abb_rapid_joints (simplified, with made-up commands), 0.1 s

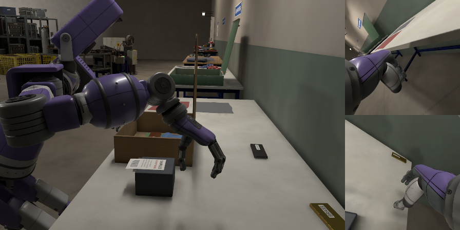R joints 125 89 -82 109 67 -72 46, 498 -459 935, 0 0 -100, 92 -40 0, 64, tips 15 7 124, 21 87 126, 4 86 125, -13 87 122. L joints -17 18 48 137 27 -52 24, 274 476 752, 21 14 -97, -80 -55 -25, 0, tips 21 -44 80, 18 -48 125, 6 -44 75, -10 -40 66. Torso joints 315. Base. Camera 314 -1129 1251, 16 95 -25, 99 -17 1
T_ROB_R: MoveAbsJ [124.6,88.8,-81.5,109.2,66.9,-72.5,46.2], v10, fine, tool0;
T_ROB_R: g_MoveTo 64.4;
T_ROB_R: Set_thumb [14.6,7.2,124.5];
T_ROB_R: Set_index [21.0,86.6,125.5];
T_ROB_R: Set_middle [3.9,86.5,125.2];
T_ROB_R: Set_ring [-12.8,86.7,121.6];
T_ROB_L: MoveAbsJ [-17.4,17.7,47.9,137.2,26.7,-52.1,24.4], v10, fine, tool0;
T_ROB_L: g_MoveTo 0.0;
T_ROB_L: Set_thumb [21.0,-44.4,80.1];
T_ROB_L: Set_index [17.6,-48.0,124.6];
T_ROB_L: Set_middle [6.0,-43.5,74.5];
T_ROB_L: Set_ring [-10.3,-39.7,66.3];
Set_torso [315.2];
Set_base [0.0,0.0,0.0];

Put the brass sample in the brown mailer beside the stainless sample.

T_ROB_R: MoveAbsJ [122.9,85.2,-81.8,100.8,66.4,-69.0,43.3], v400, fine, tool0;
T_ROB_R: g_MoveTo 64.0;
T_ROB_R: Set_thumb [14.7,7.4,124.5];
T_ROB_R: Set_index [21.0,86.7,125.5];
T_ROB_R: Set_middle [4.0,87.0,125.2];
T_ROB_L: Set_thumb [20.9,-44.5,80.0];
T_ROB_L: Set_index [17.6,-48.1,124.9];
T_ROB_L: Set_middle [6.6,-43.5,74.8];
T_ROB_L: Set_ring [-10.3,-39.9,66.5];
Set_base [0.0,0.1,0.0];
